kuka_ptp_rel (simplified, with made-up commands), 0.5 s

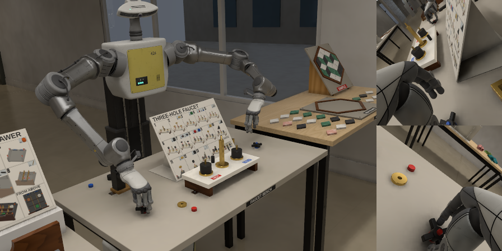R joints 58 73 -105 93 13 -22 98, 638 -439 22, 0 0 -100, 100 2 0, 23, tips 14 24 134, 16 78 136, 7 47 80, -11 44 72. L joints 32 76 -53 93 -66 48 114, 523 334 104, -1 0 -100, -34 94 0, 56, tips 13 -15 134, 26 -86 136, 7 -87 135, -11 -43 71. Torso joints 807. Base. Camera 1692 -1121 717, -72 63 -30, 67 74 -6

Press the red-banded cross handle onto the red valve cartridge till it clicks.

R: PTP_REL {A1 -0.04, A2 0.04, A3 0.04, A4 0.05, A5 -0.06, A6 -0.02, A7 0.02}
R: GRIP(22.8)
L: PTP_REL {A1 -0.85, A2 -2.06, A3 0.49, A4 -6.15, A5 2.32, A6 1.16, A7 -5.01}
L: GRIP(55.7)
